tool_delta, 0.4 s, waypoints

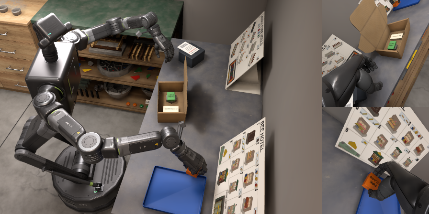R 121 1180 686, 1 100 -1, 93 -2 -38, 46, tips 15 16 124, 23 79 125, 7 76 126, -10 42 57, -22 42 51. L -11 1115 1350, 0 100 0, -75 0 67, 44, tips 15 -17 124, 21 -76 126, 4 -77 125, -12 -77 122, -28 -79 109. Base. Camera 1250, -1 75 66, 100 2 0

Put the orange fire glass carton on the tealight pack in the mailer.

R567429479498500500485t500511498i500499500m500490497r499501499l500500500 L500501500500500500501t500500500i500500500m500500500r500500500l500500500 B500500500
